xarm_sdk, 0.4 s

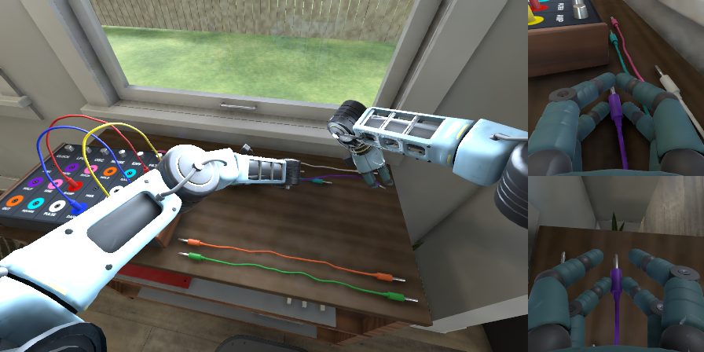R 574 -231 87, 5 -61 -79, -100 -7 0, 25, tips 19 -21 131, 19 20 131, -19 13 133, -19 -12 133. L 586 220 28, 23 91 -34, 97 -24 0, 0, tips 19 7 132, 19 -8 132, -19 -14 131, -19 14 131. Base. Camera 132 13 535, 66 12 -75, 18 -98 0
right.set_servo_cartesian([573.6, -230.8, 87.2, -179.8, -38.0, -86.1])
right.set_gripper_position(188)
right.move_thumb(18.6, -20.7, 131.1)
right.move_index(18.6, 20.3, 131.0)
right.move_middle(-18.6, 12.7, 133.4)
right.move_ring(-18.6, -11.9, 133.0)
left.set_servo_cartesian([585.7, 219.8, 27.6, 179.6, -69.8, 76.5])
left.set_gripper_position(0)
left.move_thumb(18.6, 6.5, 131.5)
left.move_index(18.6, -7.9, 131.6)
left.move_middle(-18.6, -14.3, 131.4)
left.move_ring(-18.6, 14.4, 131.5)
base.move(0.0, 0.0, 0.0)

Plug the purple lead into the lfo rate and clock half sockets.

right.set_servo_cartesian([573.6, -230.8, 87.3, -179.8, -37.9, -86.1])
right.set_gripper_position(187)
right.move_thumb(18.6, -20.6, 131.1)
right.move_index(18.6, 20.2, 131.1)
right.move_middle(-18.6, -2.5, 127.2)
right.move_ring(-18.6, 2.4, 126.8)
left.set_servo_cartesian([585.6, 219.8, 27.6, 179.7, -69.8, 76.4])
left.move_thumb(18.6, -0.1, 126.1)
left.move_index(18.6, 4.5, 124.0)
left.move_middle(-18.6, 3.5, 123.9)
left.move_ring(-18.6, -3.3, 124.0)
base.move(0.1, 0.0, 0.0)
